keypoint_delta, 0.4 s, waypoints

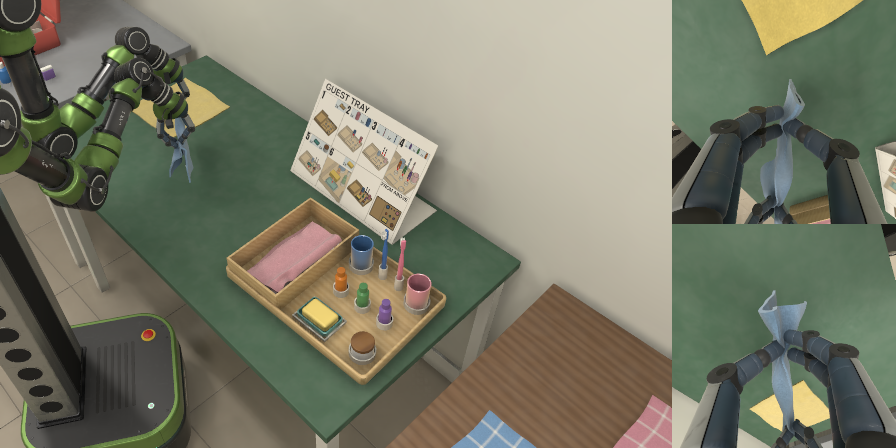R -437 1134 1409, 0 100 0, -97 0 -23, 0, tips 0 -8 142, 12 8 145, -12 10 145. L -476 1133 1574, 0 100 0, 97 0 23, 0, tips 0 7 143, 12 -9 146, -12 -8 145. Base. Camera 1312, 0 72 69, 100 0 0

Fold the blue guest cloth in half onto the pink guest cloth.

R499500500497500498506500500t500509496i500492497m500492497 L499500500505500501497500499t500490496i500510496m500509496 B524490385
